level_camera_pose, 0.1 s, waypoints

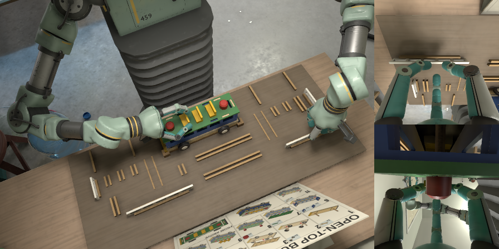R -75 766 409, 86 36 37, -19 -44 88, 36, tips 0 -32 146, 25 16 146, -14 8 142. L 322 823 370, 0 100 0, -61 0 -79, 26, tips 0 21 147, 18 -10 147, -18 -11 147. Base. Camera 914, -8 89 44, 100 9 0
R481692352586536537481456588036t500500500i500500500m500500500 L580706343500600500439500421026t500500500i500500500m500500500 B500500500

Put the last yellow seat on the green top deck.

R481693352585537536482456588022t500511497i491484494 L581706343500600500439500421025 B500501500
